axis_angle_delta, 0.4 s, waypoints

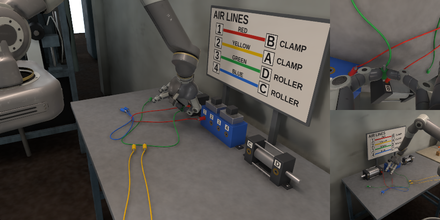R 673 92 81, 25 34 -91, -37 90 23, 7, tips 0 -18 158, 30 121 160, 0 13 160, -30 126 155. Base. Camera 0 -684 560, 54 72 -43, 80 -60 0

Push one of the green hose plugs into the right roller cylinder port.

position: -2.9 -14.2 0.3; rotation: 0.61 0.11 -0.79 17.1; gripper: 0.0; thumb: 0.0 1.2 -0.7; index: 0.0 0.0 0.0; middle: 0.0 -1.8 -1.1; ring: 0.0 0.0 0.0
base: 0.0 0.0 0.0
